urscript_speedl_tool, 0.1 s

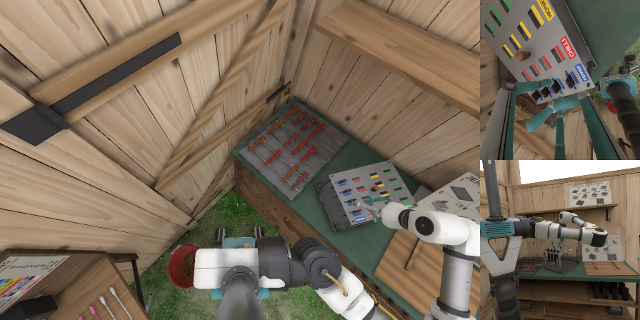R 478 814 171, -7 92 38, -75 20 -63, 52, tips 0 -26 199, -38 -22 122, -23 14 199. Base. Camera 1033, -1 91 42, 100 1 0

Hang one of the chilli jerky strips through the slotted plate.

speedl(in_tool([-0.163, -0.121, 0.053, 0.13, 0.05, 0.43]), a=5)
rq_move(179)
set_thumb([0.000, 0.000, 0.000])
set_index([0.000, 0.000, 0.000])
set_middle([0.000, 0.000, 0.000])
set_base([0.000, 0.000, 0.00])
